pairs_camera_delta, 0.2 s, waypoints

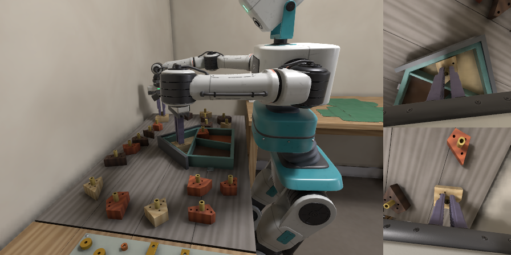R -175 -86 1277, 5 92 38, -100 3 5, 13. L -48 51 900, 4 92 38, -38 -34 86, 13. Base. Camera 452, -4 -92 -38

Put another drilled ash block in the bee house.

R: position x=-1 y=-17 z=-7 rotation rx=+0.0 ry=+0.5 rz=+0.2 grip=-13 | L: position x=+1 y=+0 z=+0 grip=+15 | base forward=+0 left=+0 turn_left=+0.0
